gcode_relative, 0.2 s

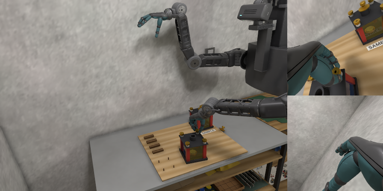R 666 -286 709, 59 -6 -81, 80 -7 59, 96, tips 15 -12 123, 21 106 124, 4 106 125, -13 107 122. L 514 -4 146, 2 1 -100, -22 98 1, 17, tips 17 -31 124, 23 -62 125, 6 -63 125, -10 -42 56. Base. Camera 1069 879 830, -25 -88 -39, -94 31 -10

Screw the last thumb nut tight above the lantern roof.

T2 G91 G1 X0.0 Y-1.0 Z0.1 A0.1 B-0.1 C-17.2 S1.8
T2 M100 (thumb) -1.4 -0.1 0.1
T2 M100 (ring) 0.0 -1.4 0.0
